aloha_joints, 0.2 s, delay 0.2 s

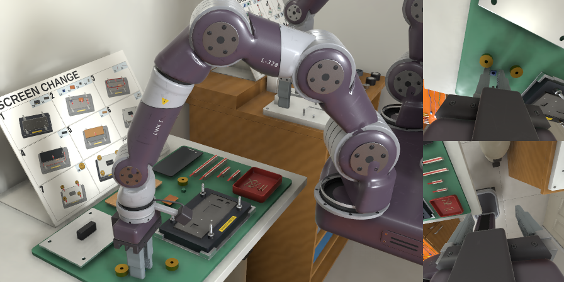R joints 0 -1 21 120 0 40 0, 345 -187 177, 0 0 -100, 0 -100 0, 94. L joints 33 32 27 97 0 25 -21, 379 399 23, 0 0 -100, 20 -98 0, 20. Torso joints 687. Base. Camera -127 947 682, 47 -75 -47, -84 -54 1
[0.581, 0.552, 0.470, 1.691, -0.005, 0.429, -0.374, 0.21, -0.006, -0.015, 0.365, 2.097, -0.001, 0.695, 0.007, 1.00, 0.687, 0.000, 0.000, 0.000]

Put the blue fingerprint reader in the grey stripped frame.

[0.581, 0.562, 0.473, 1.685, -0.005, 0.423, -0.373, 0.21, -0.006, -0.013, 0.365, 2.096, -0.001, 0.695, 0.007, 1.00, 0.687, 0.000, 0.000, 0.000]
